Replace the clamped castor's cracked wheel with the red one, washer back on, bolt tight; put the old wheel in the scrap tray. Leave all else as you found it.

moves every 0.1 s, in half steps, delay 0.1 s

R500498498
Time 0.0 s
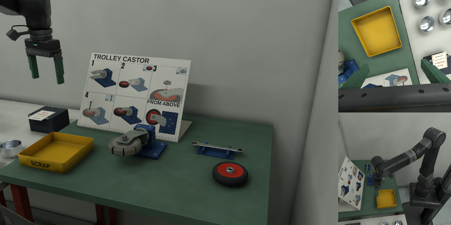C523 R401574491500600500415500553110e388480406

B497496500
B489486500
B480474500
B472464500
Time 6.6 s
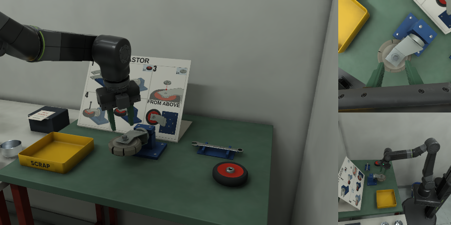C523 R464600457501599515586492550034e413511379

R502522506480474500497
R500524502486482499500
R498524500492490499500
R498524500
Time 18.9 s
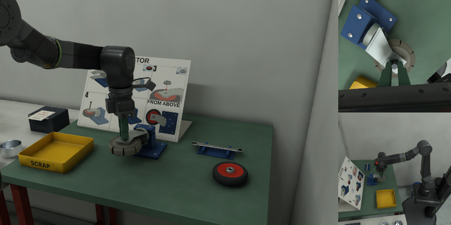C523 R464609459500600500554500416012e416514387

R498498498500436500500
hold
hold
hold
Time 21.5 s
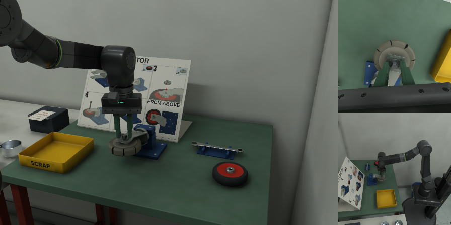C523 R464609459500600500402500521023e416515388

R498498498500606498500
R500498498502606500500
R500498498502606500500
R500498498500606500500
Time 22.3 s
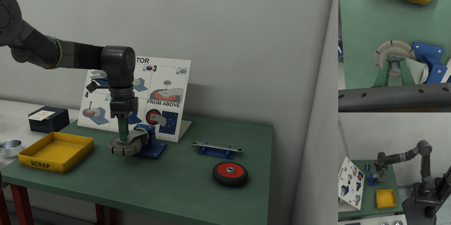C523 R464609459500600500525500597023e416515388

R500498498500606500500
R500498498500606500500
R500498498502582500500
R498498498502540500500
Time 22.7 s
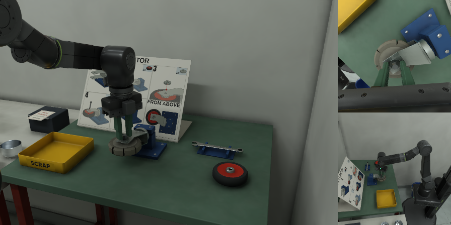C523 R464609459500600500586500551023e416515388

R498498498500510500500
hold
R500500498500500500477
hold
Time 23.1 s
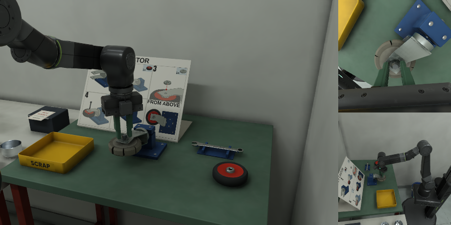C523 R464609459500600500591500542023e416515388

hold
hold
hold
hold
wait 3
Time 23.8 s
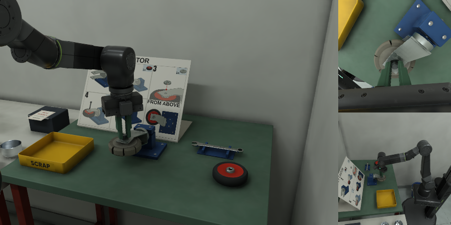C523 R464609459500600500591500542012e416515388

hold
R498498496500476500500
R498498496500432500500
R498498496500402500500
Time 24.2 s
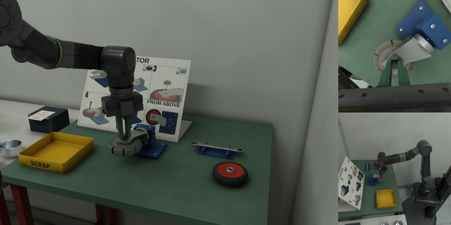C523 R464609459500600500579500562012e416515388

R498498496500394500500
R498498496500394500500
R498498496500392500500
R496498496500392500500
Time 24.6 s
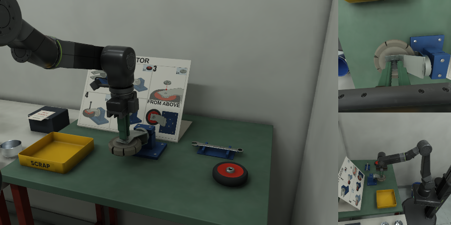C523 R464609459500600500511500599012e416515388

R496498496498392500500
R496498496498392500500
R498498496498392500500
R498498496498392500500
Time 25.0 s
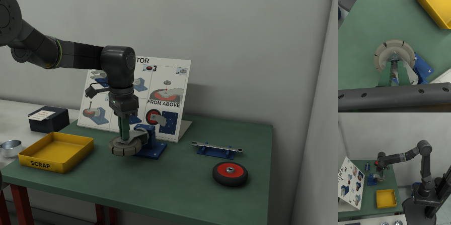C523 R464609459500600500436500576012e416515388

R498498496498392500500
R498498496500392500500
R498498496500394500500
R498498496498394500500
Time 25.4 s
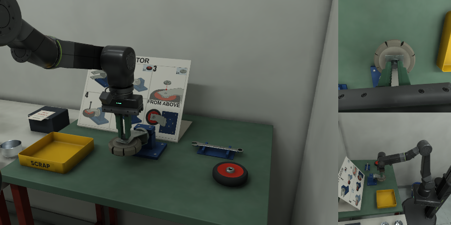C523 R464609459500600501400500507012e416514387

R498498496498392500500
R498498496500392500500
R498498496500392500500
R498498496498392498500
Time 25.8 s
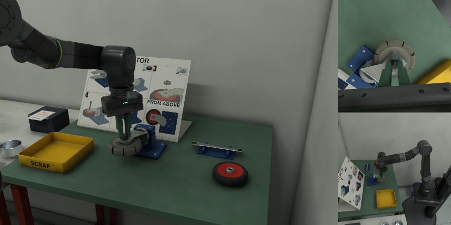C523 R464609459500600500426500433012e416515388

R498498496500392498500
R498498496500392500500
R498498496498392500500
R498498496498392500500
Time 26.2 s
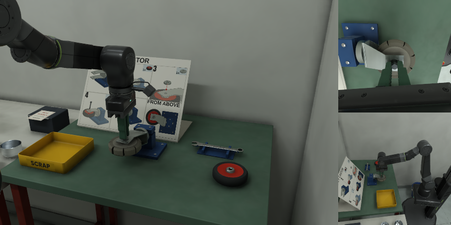C523 R464609459501600500498500400012e416514388

R498498496500392500500
R498498496500394500500
R498498496498394500500
R498498496498416500500
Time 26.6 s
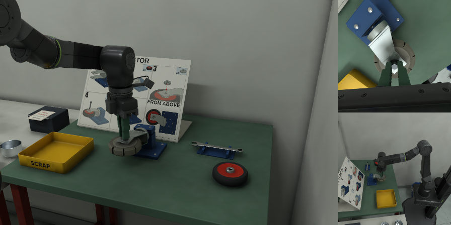C523 R464609459501600500570500429012e416514387

R498498496500458500500
hold
hold
R498498496498500500511
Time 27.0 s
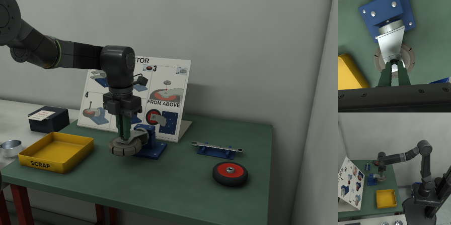C523 R464609459501600500582500442012e416514387

hold
hold
hold
hold
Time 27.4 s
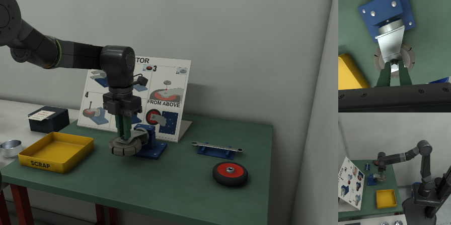C523 R464609458501600500582499442023e416514387

hold
R500500500500506500500
R500498498500544500500
R500498498502584500500
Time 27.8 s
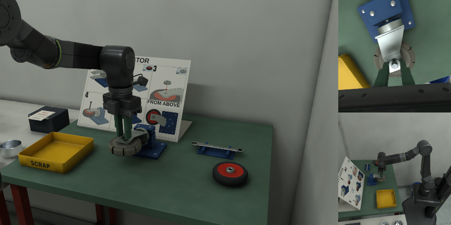C523 R464609459500600499573499432023e416515388

R500498498502602500500
R498498498500606500500
R498498498500608500500
R500500498500606500500
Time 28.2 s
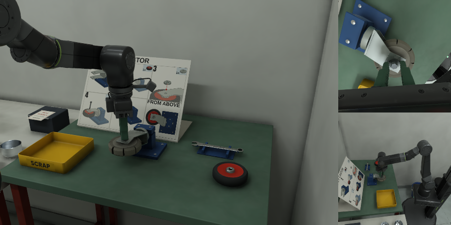C523 R464609459500600500503500400023e416514388

R500500498500606500500
R500498498500606500500
R498498498500606500500
R498498498502606500500
